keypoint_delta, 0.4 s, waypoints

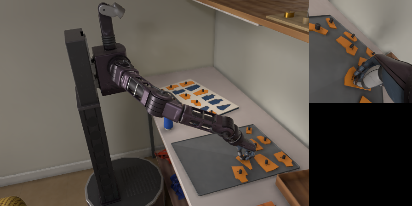R 315 760 845, 0 100 0, 99 0 14, 5, tips 13 30 105, 21 47 106, 5 48 106, -8 34 56, -18 33 50. Base. Camera 782, -4 49 87, 100 8 0

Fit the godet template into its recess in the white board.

R499496500507499502496499500t501510497i499494498m500498499r500500498l501500498 B500500500
